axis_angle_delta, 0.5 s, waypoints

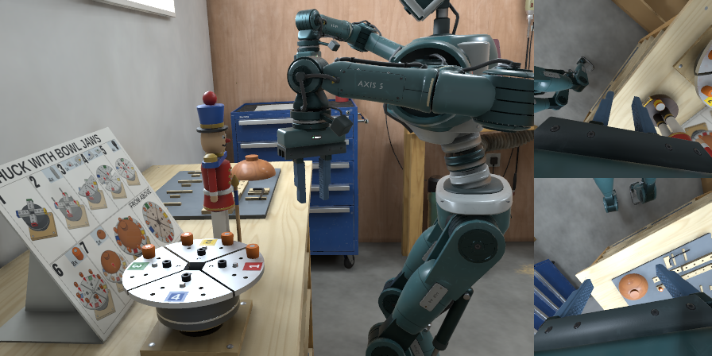R 402 -108 284, 0 0 -100, 0 100 0, 110. L 223 510 157, 0 0 -100, 78 62 0, 33. Base. Camera 2 1263 403, 37 -89 -26, -93 -36 -6

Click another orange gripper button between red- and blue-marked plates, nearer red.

right position: 0.0 0.0 0.0
left position: 0.6 -11.1 -0.5; rotation: -0.01 0.01 1.00 22.6
base: 0.0 0.0 0.0
